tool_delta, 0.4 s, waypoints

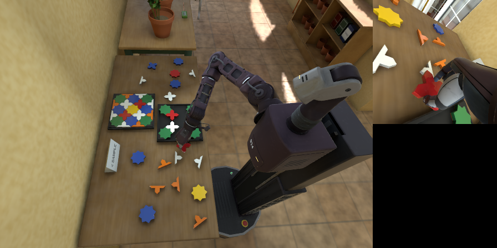R 43 926 449, -1 100 0, -63 0 -77, 19, tips 13 17 104, 13 61 105, 5 38 53, -8 36 47, -18 35 43. Base. Camera 979, 5 85 53, 100 -6 0

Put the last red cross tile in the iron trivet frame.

R443410503500500500485t501511498i502490498m500499501r500500500l501499501 B500501500
